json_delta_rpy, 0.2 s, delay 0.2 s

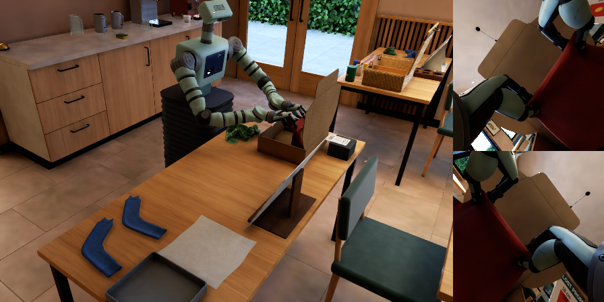R 673 -82 151, 81 0 -59, 58 20 79, 3, tips 13 27 104, 18 42 105, 3 43 107. L 674 50 150, 80 0 -60, -58 21 -78, 3, tips 13 -27 105, 18 -42 106, 3 -43 107. Base. Camera 1295 -1673 968, -47 73 -50, 83 56 2

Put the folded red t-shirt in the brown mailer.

{"right": {"position": {"x": -9.9, "y": 0.7, "z": -10.3}, "rotation": {"roll": 0.1, "pitch": 4.0, "yaw": 0.0}, "grip": 0.00}, "left": {"position": {"x": -9.9, "y": 0.4, "z": -10.3}, "rotation": {"roll": 0.1, "pitch": 4.1, "yaw": 0.1}, "grip": 0.01}}
